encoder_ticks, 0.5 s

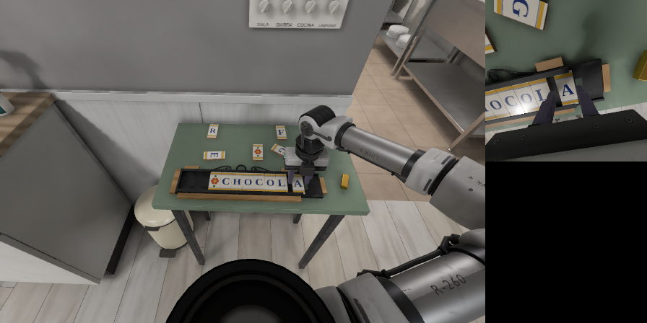R joints 75 99 -100 117 -87 78 -141, 655 -131 37, 0 0 -100, 5 -100 0, 40. Torso joints 607. Camera 247 6 594, 64 5 -77, 8 -100 0
2900,3170,915,3382,1060,2933,439,40,607

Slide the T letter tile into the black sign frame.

2813,3173,922,3160,1111,2960,598,46,607
